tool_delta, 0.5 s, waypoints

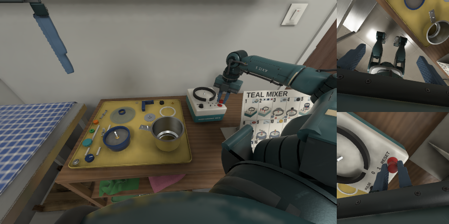R 277 381 514, 0 100 1, 78 0 -62, 20. L -212 74 161, 0 100 0, 82 0 57, 110. Base. Head -35 42. Camera 1299, 0 67 74, 100 0 0

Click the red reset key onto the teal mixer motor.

R500499513500500500491 L500500500 B500500500 E503499
